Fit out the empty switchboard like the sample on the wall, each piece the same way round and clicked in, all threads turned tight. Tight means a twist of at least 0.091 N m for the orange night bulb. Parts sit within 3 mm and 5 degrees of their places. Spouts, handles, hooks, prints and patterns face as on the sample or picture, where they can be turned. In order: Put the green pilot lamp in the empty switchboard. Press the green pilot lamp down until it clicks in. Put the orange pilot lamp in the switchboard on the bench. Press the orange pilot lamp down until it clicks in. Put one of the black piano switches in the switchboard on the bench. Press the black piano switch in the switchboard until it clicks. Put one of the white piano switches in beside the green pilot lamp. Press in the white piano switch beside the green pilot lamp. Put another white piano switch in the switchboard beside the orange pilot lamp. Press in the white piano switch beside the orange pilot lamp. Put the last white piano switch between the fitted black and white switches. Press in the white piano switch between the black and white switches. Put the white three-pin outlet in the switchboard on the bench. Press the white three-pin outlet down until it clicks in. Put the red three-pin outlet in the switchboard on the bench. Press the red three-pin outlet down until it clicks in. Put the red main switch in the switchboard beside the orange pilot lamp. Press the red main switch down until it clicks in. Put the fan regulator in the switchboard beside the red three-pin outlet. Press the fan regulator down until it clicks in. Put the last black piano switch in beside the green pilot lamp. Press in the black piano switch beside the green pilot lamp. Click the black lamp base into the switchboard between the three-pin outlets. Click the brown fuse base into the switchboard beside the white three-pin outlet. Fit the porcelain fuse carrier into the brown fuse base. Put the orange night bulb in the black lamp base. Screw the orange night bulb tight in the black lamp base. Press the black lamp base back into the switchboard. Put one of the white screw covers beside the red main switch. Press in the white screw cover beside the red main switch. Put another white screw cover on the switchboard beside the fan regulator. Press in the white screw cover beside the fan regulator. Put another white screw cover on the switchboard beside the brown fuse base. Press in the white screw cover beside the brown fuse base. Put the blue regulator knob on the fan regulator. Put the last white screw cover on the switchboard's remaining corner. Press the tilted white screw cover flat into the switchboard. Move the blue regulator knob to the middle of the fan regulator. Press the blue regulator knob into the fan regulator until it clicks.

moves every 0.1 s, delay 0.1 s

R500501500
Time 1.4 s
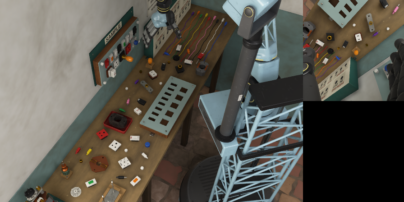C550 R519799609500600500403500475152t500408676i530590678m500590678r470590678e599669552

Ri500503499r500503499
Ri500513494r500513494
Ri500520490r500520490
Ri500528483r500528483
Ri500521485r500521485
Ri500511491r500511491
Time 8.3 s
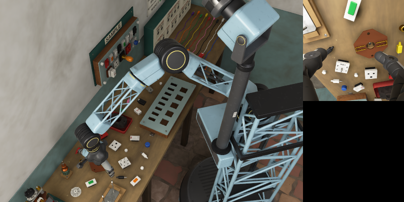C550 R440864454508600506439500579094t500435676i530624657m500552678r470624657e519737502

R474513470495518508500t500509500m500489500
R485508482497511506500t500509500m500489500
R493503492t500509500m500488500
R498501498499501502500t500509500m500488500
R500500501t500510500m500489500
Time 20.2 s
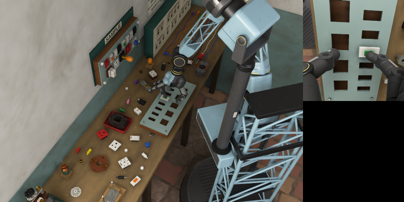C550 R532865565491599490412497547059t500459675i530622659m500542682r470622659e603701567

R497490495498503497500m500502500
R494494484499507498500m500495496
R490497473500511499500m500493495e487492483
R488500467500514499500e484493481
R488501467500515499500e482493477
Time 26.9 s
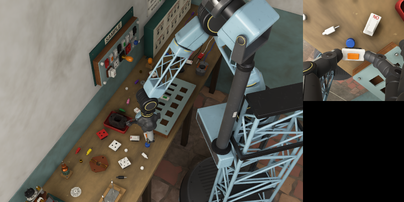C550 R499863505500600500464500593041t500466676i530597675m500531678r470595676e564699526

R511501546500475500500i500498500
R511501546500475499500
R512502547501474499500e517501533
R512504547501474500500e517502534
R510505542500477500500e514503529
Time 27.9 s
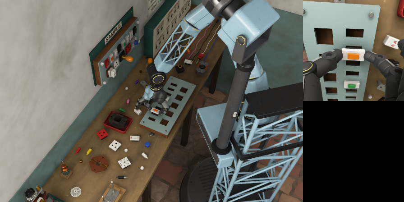C550 R509865543500600500412500547041t500466676i530595676m500531678r470595676e574702550

R500503500500500500500
R500505501
R500508501
R500510500
R500507500
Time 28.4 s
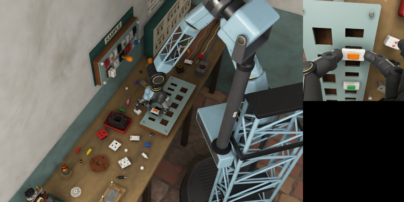C550 R509868543500600500412500547041t500466676i530595676m500531678r470595676e572703551

R500503500
R500501500
R500501500500499500500
hold
hold
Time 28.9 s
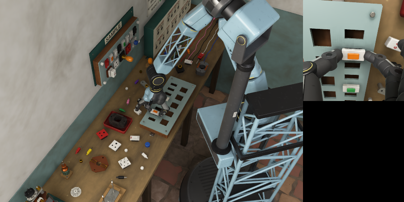C550 R509869543500600500411500546041t500466676i530595676m500531678r470595676e571703551

Rt500518495i500499501m500471490
Rt500506499i500499500m500490498
Rt500499500i500500499m500500501
Ri500501500m500501500
Ri500501500
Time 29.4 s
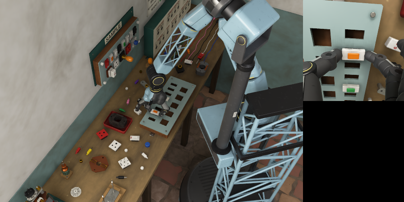C550 R509869543500600500411500546046t500464676i530595675m500533679r470595676e571703551

Rt500499500m500500499
Rt500497499m500502499
Rt500495500i500509495m500505500r500510495
Rt500495500i500517491m500505500r500517491
Rt500498500i500517490m500503500r500520488
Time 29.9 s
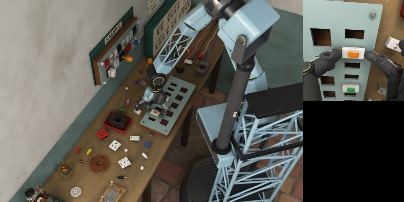C550 R509869543500600500411500546054t500461676i530604672m500537678r470604672e571703551

R500500500i500515490r500516489
R502493499i500513490r500512490
R505486498r500509493
R518488492i500507495r500506495
R529498487
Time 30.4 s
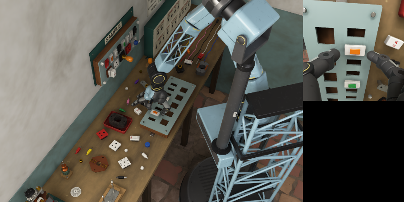C550 R512864541500600500411500546055t500460676i530623658m500538678r470624658e577700549

R522509490
R508516497r500503497
R500519500
R501522499
R502521499m500502504
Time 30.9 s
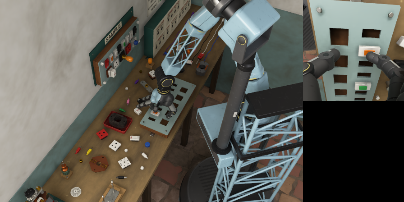C550 R517868539497600502411497546053t500460676i530624657m500536673r470622659e576699545

R503519499m500502507
Rm500504509
Rm500505510
R504515498t500499501m500506510
R504503498m500508510
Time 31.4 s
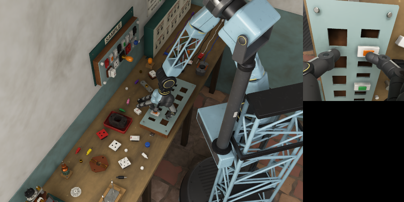C550 R517867539495600503411494546052t500460676i530624657m500535674r470622659e576698544

R503491499497500494500t500499500m500509508
R501489502497501495500m500508505
R500490507498502497500m500502500
R500494519499507498500m500497497
R500497534499513499500m500496496e509501515
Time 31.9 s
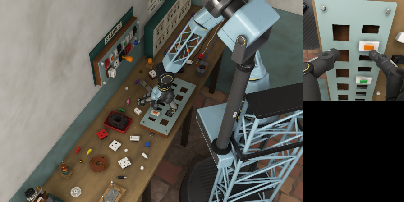C550 R518862541499600500413499548061t500459676i530624657m500543682r470622659e581697545

R501500550499518499500m500497497e510503519
R502501561500522500500m500499498e509505520
R502502565501524500500
R502501567501524500500
R502501567501524500500
